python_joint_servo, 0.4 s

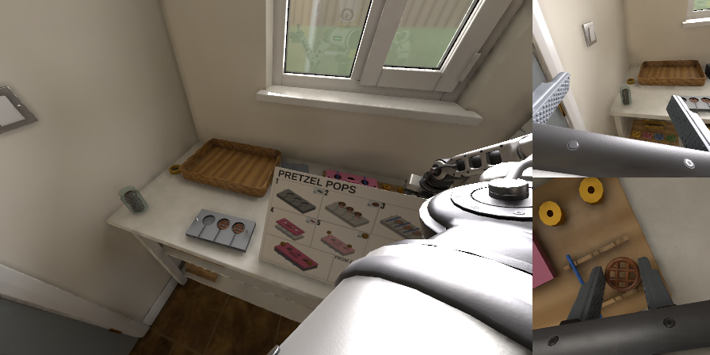R joints 55 103 -114 70 -66 24 29, 140 -746 65, 11 -30 -95, -93 -37 0, 38. L joints -5 38 64 113 114 -87 121, 339 423 423, 77 -63 -7, -61 -71 -35, 110. Torso joints 474. Base. Head -36 42. Camera 107 -49 574, 60 -44 -67, -59 -81 0
right.servo_j([0.967, 1.799, -1.989, 1.229, -1.160, 0.420, 0.497])
right.gripper.move(0.038)
left.servo_j([-0.090, 0.664, 1.115, 1.974, 1.982, -1.515, 2.113])
left.gripper.move(0.110)
torso.move(0.474)
base.move(0.000, 0.000, 0.000)
head.move(-0.630, 0.733)

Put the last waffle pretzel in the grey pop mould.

right.servo_j([1.038, 1.612, -1.839, 0.897, -1.092, 0.721, 0.325])
right.gripper.move(0.036)
left.servo_j([-0.090, 0.664, 1.116, 1.972, 1.983, -1.516, 2.112])
